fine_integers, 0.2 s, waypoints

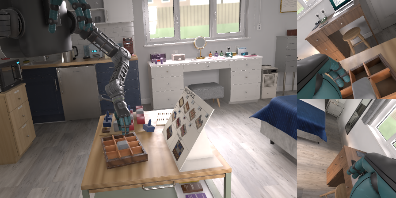R 598 -448 607, 0 0 -100, 100 0 0, 96, tips 15 -12 123, 21 106 124, 4 106 125, -13 107 122. L 421 15 118, 4 -4 -100, -76 65 -6, 59, tips 15 -10 124, 24 -85 125, 6 -83 125, -10 -40 66. Base. Camera 1032 -937 590, -42 87 -28, 91 41 -7
59822,-44805,60685,-22175,-22219,-18,9600,1497,-1203,12307,2111,10564,12424,396,10632,12533,-1253,10668,12163,42148,1489,11792,-13074,28295,-782,5902,1503,-991,12421,2396,-8472,12542,648,-8314,12502,-978,-4026,6580,0,0,0

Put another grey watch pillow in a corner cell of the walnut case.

59788,-44778,60645,-22176,-22216,-8,9600,1492,-1200,12307,2112,10562,12425,393,10631,12533,-1256,10666,12164,40363,7172,11728,-15119,27284,-793,5570,1479,-1352,12421,2395,-8355,12577,648,-8121,12541,-979,-4030,6531,-14,-16,2
